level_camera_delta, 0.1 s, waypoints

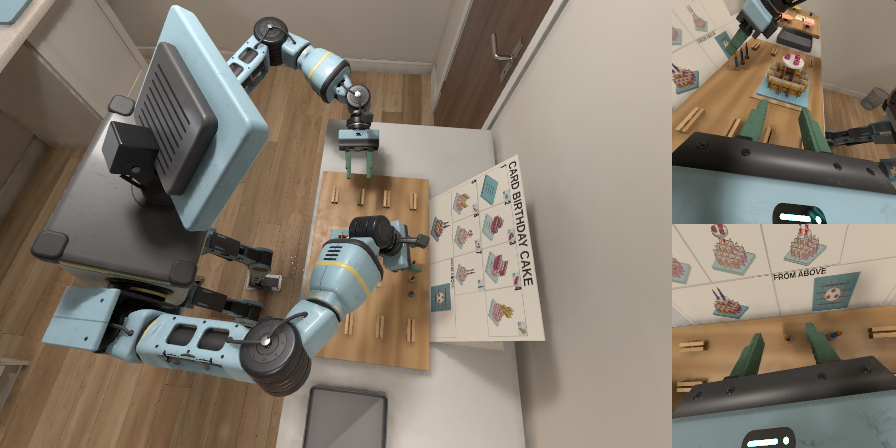R 184 795 264, 61 79 -1, 0 -2 -100, 58. L 44 758 495, -1 38 -92, -100 1 1, 44. Base. Camera 898, -2 91 41, 100 3 0

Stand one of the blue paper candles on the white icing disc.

R504501500500500499497 L500500499 B500500500
